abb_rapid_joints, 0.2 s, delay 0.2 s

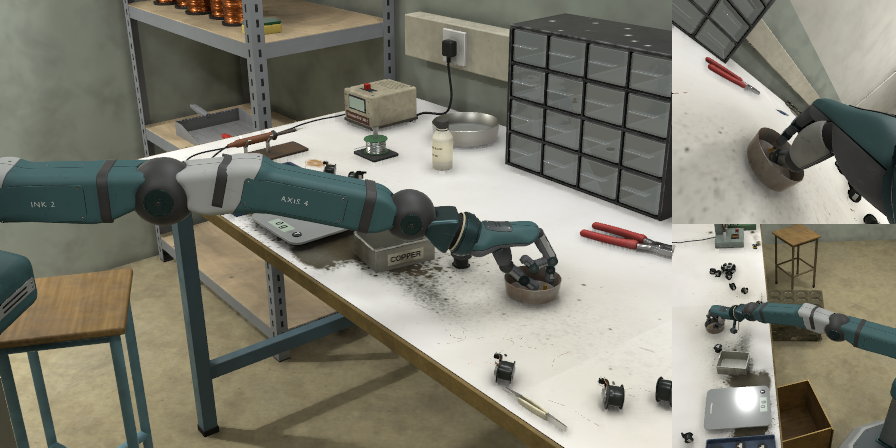R joints 78 83 22 9 0, 265 -870 25, 10 -48 -87, 19 -85 49, 3, tips 15 34 124, 16 60 125, 6 44 71. Torso joints 477. Camera -961 -830 656, 89 20 -40, 20 -98 -5
MoveAbsJ [77.7,82.8,22.2,8.6,-0.2], vmax, fine, tool0;
g_MoveTo 3.0;
Set_thumb [15.2,34.0,124.1];
Set_index [16.1,60.1,125.4];
Set_middle [6.4,43.9,71.3];
Set_torso [477.0];

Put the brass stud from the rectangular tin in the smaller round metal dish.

MoveAbsJ [77.7,78.6,27.2,7.7,-0.2], vmax, fine, tool0;
g_MoveTo 5.0;
Set_thumb [15.2,31.8,124.3];
Set_index [16.0,60.4,125.4];
Set_middle [6.4,44.0,72.5];
